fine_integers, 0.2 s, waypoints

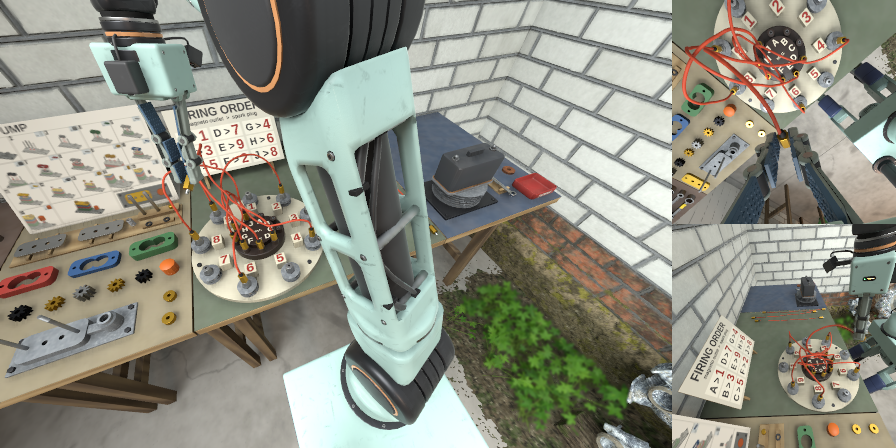R 420 217 322, -20 10 -97, -49 -87 1, 16. Base. Camera -8 105 588, 60 -25 -76, -38 -92 0
42007,21677,32154,-29749,7823,3477,1573,0,0,0

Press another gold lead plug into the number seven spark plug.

42835,27339,32843,-28423,11609,2395,1,5,-11,0
